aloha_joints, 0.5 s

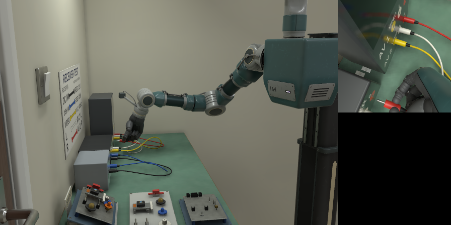R joints 10 50 1 89 38 -80 116, 538 -474 60, 56 37 -75, -17 -83 -53, 0, tips 17 36 106, 19 56 109, 6 46 62, -10 44 56, -22 42 51. Torso joints 726. Base. Camera 834 922 495, -34 -92 -21, -94 35 -1
[0.170, 0.869, 0.023, 1.558, 0.659, -1.389, 2.032, 0.00, 0.017, 0.036, 0.106, 0.019, 0.056, 0.109, 0.006, 0.046, 0.062, -0.010, 0.044, 0.056, -0.022, 0.042, 0.051, 0.726, 0.000, 0.000, 0.000]

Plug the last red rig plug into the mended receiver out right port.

[0.297, 0.844, -0.091, 1.450, 0.601, -1.470, 2.021, 0.00, 0.019, 0.049, 0.100, 0.021, 0.042, 0.100, 0.006, 0.046, 0.062, -0.010, 0.043, 0.055, -0.021, 0.042, 0.051, 0.726, 0.000, 0.000, 0.000]
